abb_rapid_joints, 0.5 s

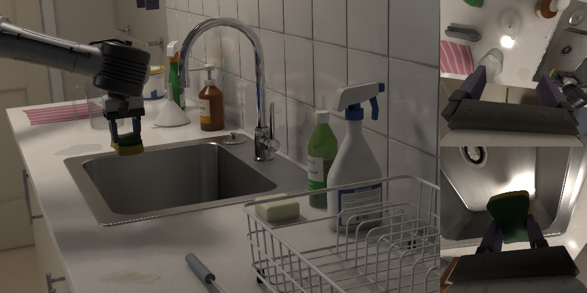R joints 73 33 -95 116 -109 84 -5, 416 -92 985, 0 1 -100, -100 0 0, 45. L joints 110 40 -97 84 104 -97 44, 584 251 1277, 0 0 -100, 0 -100 0, 94. Torso joints 605. Base. Camera 62 -1848 1432, 31 91 -27, 94 -34 -6
T_ROB_R: MoveAbsJ [72.7,32.8,-94.6,115.7,-109.2,83.7,-5.2], vmax, fine, tool0;
T_ROB_R: g_MoveTo 45.2;
T_ROB_L: MoveAbsJ [109.5,40.1,-97.2,84.0,104.3,-97.0,43.9], vmax, fine, tool0;
T_ROB_L: g_MoveTo 94.0;
Set_torso [605.4];
Set_base [0.0,0.0,0.0];

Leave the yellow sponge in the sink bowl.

T_ROB_R: MoveAbsJ [65.1,38.8,-98.2,108.6,-116.7,74.5,-15.0], vmax, fine, tool0;
T_ROB_R: g_MoveTo 43.8;
